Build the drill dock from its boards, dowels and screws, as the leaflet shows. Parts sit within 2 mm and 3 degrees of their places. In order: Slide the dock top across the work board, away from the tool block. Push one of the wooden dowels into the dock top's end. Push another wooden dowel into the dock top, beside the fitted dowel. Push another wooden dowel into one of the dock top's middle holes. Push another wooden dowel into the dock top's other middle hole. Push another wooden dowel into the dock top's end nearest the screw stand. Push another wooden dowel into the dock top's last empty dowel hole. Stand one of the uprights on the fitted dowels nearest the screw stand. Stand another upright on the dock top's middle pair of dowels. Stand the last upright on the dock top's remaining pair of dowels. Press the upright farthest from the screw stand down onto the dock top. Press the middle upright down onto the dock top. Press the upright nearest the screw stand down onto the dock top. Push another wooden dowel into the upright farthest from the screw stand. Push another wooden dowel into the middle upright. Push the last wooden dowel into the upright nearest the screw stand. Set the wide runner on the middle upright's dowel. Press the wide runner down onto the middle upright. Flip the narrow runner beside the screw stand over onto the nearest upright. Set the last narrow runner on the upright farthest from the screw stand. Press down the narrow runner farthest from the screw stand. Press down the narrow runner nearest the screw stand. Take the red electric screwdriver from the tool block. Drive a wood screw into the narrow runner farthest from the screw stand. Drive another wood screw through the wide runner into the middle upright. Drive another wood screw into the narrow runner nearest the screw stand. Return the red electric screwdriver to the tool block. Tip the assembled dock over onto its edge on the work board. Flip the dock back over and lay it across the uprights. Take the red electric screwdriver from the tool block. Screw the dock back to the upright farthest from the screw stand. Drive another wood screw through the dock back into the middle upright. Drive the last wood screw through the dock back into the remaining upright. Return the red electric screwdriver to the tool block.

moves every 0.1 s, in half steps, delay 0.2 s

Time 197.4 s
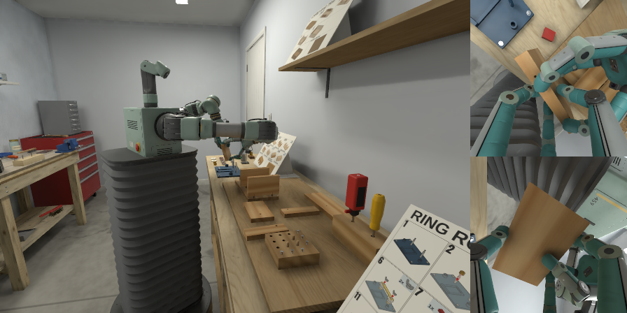C513 R489558564404526508474403502095t500426645i540526647m464525646e531528492 L485557565525597496596474493023t500524647i516490647m486491647e439508629

Lm506505499
Lm506505499
Lm506505499
Lt500496499i495503498m507506496
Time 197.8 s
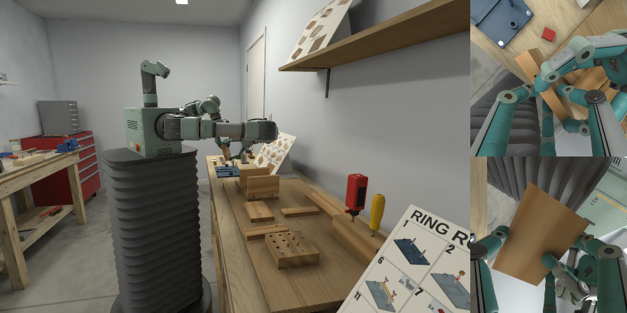C513 R489558564404526508474403502095t500426645i540526647m464525646e531528492 L485557565525597496596475493022t500524647i517490647m490492648e439508629

Lt500487494i484509491m517512487
Lt500479490i475514484m525518478
Lt500477488i478514484m523519478
Lt500477488i480513485m521519480
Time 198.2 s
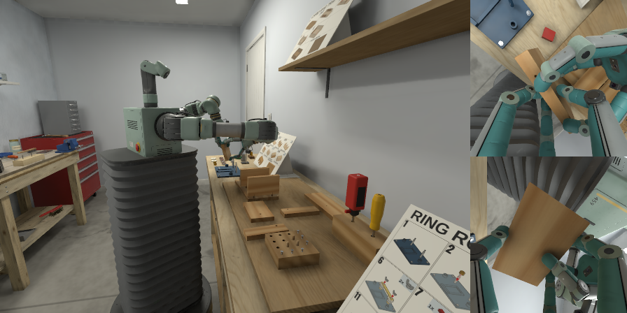C513 R489557564404526508474403502095t500426645i540526647m464525646e531528492 L485557565525597496596475493012t500522646i510493643m498493645e439508629

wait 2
Rt500516502i496494499m502494499 Lm520519481
Rt500499500i500500501m501500500
Rt500498500i502500500m499500500
Rt500497500i503500500m497500500
Rt500497499i504500499m496501500
